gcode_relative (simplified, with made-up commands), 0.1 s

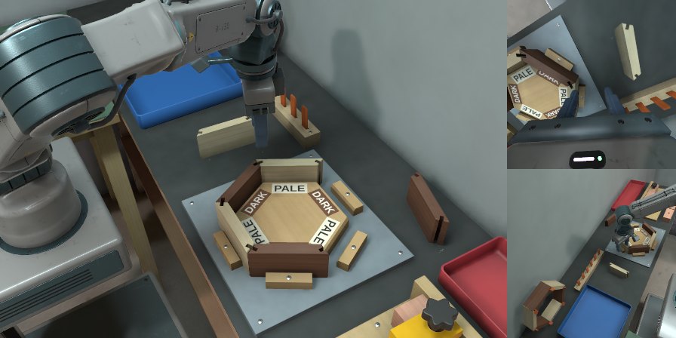R 454 -123 98, 0 0 -100, 41 91 0, 50. Camera 117 -742 654, 34 65 -68, 86 -51 -7

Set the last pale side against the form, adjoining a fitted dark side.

G91 G1 X-6.8 Y23.5 Z0.0 A-0.1 B0.0 C3.3 S49.9
